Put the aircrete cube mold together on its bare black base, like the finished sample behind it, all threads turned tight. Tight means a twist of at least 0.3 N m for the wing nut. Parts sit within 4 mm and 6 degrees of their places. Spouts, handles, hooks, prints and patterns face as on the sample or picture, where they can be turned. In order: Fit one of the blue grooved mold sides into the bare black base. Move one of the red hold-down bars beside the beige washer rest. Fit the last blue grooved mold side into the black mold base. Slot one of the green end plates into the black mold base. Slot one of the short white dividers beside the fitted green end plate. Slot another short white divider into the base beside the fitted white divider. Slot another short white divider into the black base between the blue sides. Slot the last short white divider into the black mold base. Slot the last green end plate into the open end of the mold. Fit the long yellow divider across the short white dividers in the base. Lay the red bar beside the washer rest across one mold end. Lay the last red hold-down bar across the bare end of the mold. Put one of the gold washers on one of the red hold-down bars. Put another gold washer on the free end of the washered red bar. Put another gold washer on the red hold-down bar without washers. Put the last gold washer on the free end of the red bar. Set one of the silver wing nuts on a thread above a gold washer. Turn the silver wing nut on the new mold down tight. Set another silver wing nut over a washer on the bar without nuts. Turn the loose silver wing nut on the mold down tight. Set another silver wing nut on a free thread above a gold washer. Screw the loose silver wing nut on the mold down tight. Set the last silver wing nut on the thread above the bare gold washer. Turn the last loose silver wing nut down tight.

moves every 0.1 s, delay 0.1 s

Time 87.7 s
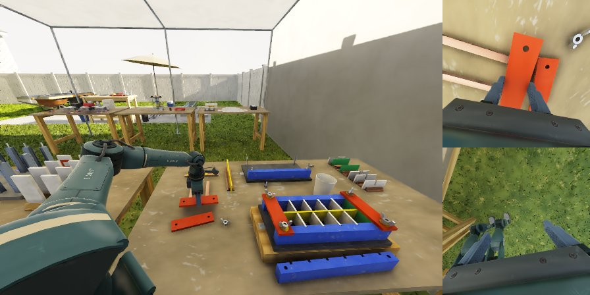C524 R615587224500600500578500437110e612548151 L472627386501600500513500401048e422545335 E538524

L490506542501502500500
L493510528501502500500
L497512513
L500511503
L500508500
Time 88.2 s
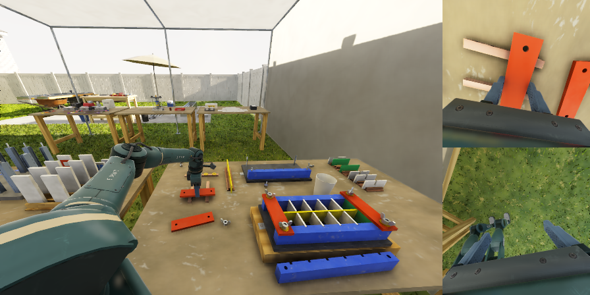C524 R615587224500600500578500437110e612548151 L469631402500600500509500400048e434550340 E538524

L500506499
hold
hold
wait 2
R497501506500502500460 L500501500500500500510
R492501513500504500460 L500500500500500500509
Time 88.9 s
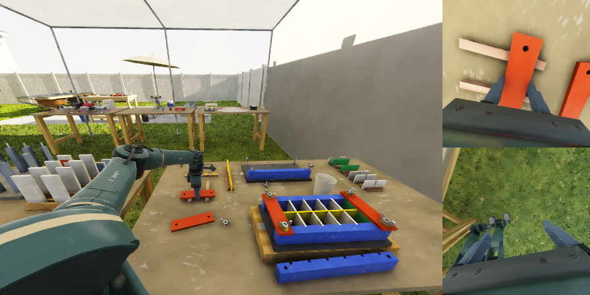C524 R615587224500600500578500437110e612548151 L469633402500600500509500400048e435551340 E538524

R485502524500506500460 L500495500
R479503535500509500460e518469534 L500487499
R475504543500511500460e519463547 L500478491
R472505547500512501460e517464555 L499472481
R472504548500513500500e512466560 L498470468
